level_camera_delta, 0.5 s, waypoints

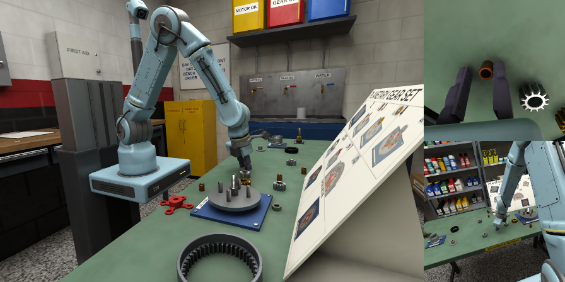R 118 237 711, 25 96 15, 51 0 -86, 28. Camera 256, -1 20 98, 100 3 0

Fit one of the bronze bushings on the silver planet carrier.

R500499500500500500472
